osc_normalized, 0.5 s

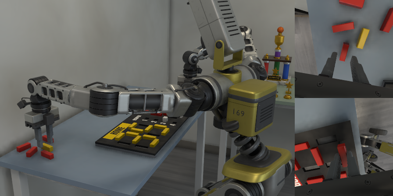R 345 -174 61, 0 0 -100, -94 -35 0, 15. L 427 556 62, 0 0 -100, 15 -99 0, 33. Base. Camera -615 1091 592, 67 -68 -31, -71 -70 0

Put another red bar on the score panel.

[-0.004, -0.007, -0.155, 0.006, -0.012, -0.001, 1.00, -0.017, -0.011, -0.226, 0.000, 0.001, -0.014, 0.40, 0.000, 0.000, 0.000]
